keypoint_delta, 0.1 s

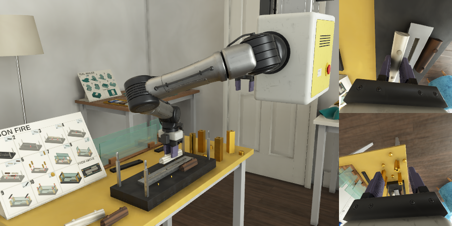R 375 260 1606, 0 100 0, 79 0 -61, 60. L -5 481 1287, 1 100 0, 79 -1 -61, 24. Base. Camera 1369, -1 23 97, 100 3 0

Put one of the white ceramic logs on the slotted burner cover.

R500500500500501499500501499 L497507505479501515516500486 B500500500
